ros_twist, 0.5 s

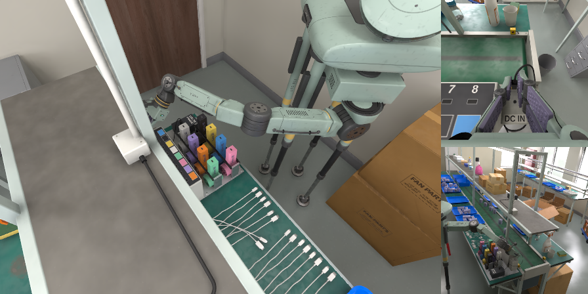R 241 -807 160, 46 -55 -69, -76 -65 0, 10. Base. Camera 831 -431 928, -57 -4 -82, -8 100 0

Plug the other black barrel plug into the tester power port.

twist: {linear: {x: -0.029, y: 0.034, z: 0.017}, angular: {x: -0.02, y: -0.03, z: 0.00}}
gripper: {position: 0.000}
cmd_vel: {linear: {x: 0.000, y: 0.000}, angular: {z: 0.000}}
